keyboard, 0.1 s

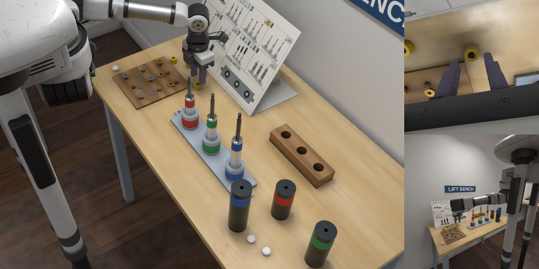R -8 1022 1143, 0 100 0, 56 0 -83, 38. Base. Camera 1074, 0 75 66, 100 0 0

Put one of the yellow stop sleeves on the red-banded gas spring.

> f4
